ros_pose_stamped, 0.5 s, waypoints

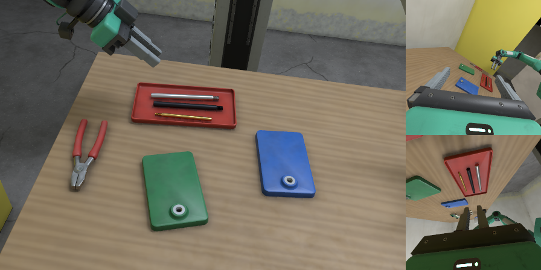R 484 -240 137, 0 74 -67, -100 1 1, 18. L 655 270 240, 19 -98 -7, -93 -20 32, 110. Camera 1148 -179 613, -69 5 -72, -1 100 8
right_pose: {position: {x: 0.4841, y: -0.2402, z: 0.1371}, orientation: {x: -0.644, y: 0.650, z: 0.287, w: 0.285}}
right_gripper: {position: 0.0183}
left_pose: {position: {x: 0.6547, y: 0.2697, z: 0.2399}, orientation: {x: 0.631, y: -0.370, z: 0.448, w: 0.514}}
left_gripper: {position: 0.1100}

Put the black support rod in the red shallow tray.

right_pose: {position: {x: 0.4845, y: -0.2450, z: 0.1483}, orientation: {x: -0.638, y: 0.644, z: 0.301, w: 0.298}}
left_pose: {position: {x: 0.6549, y: 0.2699, z: 0.2392}, orientation: {x: 0.631, y: -0.370, z: 0.448, w: 0.514}}
